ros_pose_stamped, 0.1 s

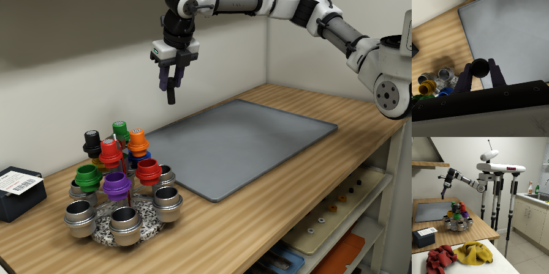R 747 211 256, 37 -5 -93, -15 -99 0, 32. Base. Camera 9 853 541, 63 -65 -41, -73 -68 -5
pose: {position: {x: 0.7474, y: 0.2112, z: 0.2561}, orientation: {x: 0.979, y: -0.075, z: 0.190, w: 0.012}}
gripper: {position: 0.0322}
base: {forward: 0.0000, left: 0.0000, turn_left: 0.000}

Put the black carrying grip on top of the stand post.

pose: {position: {x: 0.7279, y: 0.2636, z: 0.2681}, orientation: {x: 0.979, y: -0.074, z: 0.191, w: 0.011}}
gripper: {position: 0.0211}
